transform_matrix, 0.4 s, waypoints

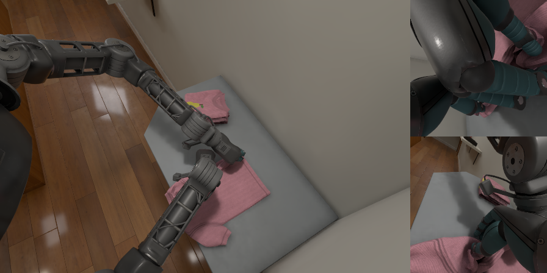R 494 155 25, 0 0 -100, 13 99 -1, 14, tips 15 32 124, 21 61 126, 4 61 126, -13 61 122. L 623 201 31, 47 34 -81, -58 81 0, 0, tips 15 -37 126, 22 -50 126, 4 -48 125, -13 -47 121. Base. Camera 464 -200 816, 6 53 -85, 100 -7 2
right matrix: -0.992 0.127 -0.004 0.494 0.127 0.992 -0.005 0.155 0.004 -0.005 -1.000 0.025; gripper: 0.014; thumb: 0.015 0.032 0.124; index: 0.021 0.061 0.126; middle: 0.004 0.061 0.126; ring: -0.013 0.061 0.122
left matrix: -0.660 -0.582 0.474 0.623 -0.472 0.813 0.341 0.201 -0.584 0.001 -0.812 0.031; gripper: 0.000; thumb: 0.015 -0.037 0.126; index: 0.022 -0.050 0.126; middle: 0.004 -0.048 0.125; ring: -0.013 -0.047 0.121
base: 0.000 0.000 0.000

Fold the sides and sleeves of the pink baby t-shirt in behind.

right gripper: 0.000; thumb: 0.015 0.037 0.124; index: 0.021 0.052 0.126; middle: 0.004 0.053 0.126; ring: -0.013 0.052 0.122
left matrix: -0.660 -0.582 0.474 0.623 -0.472 0.813 0.341 0.201 -0.584 0.002 -0.812 0.031; thumb: 0.019 -0.073 0.109; index: 0.019 -0.030 0.117; middle: 0.005 -0.040 0.120
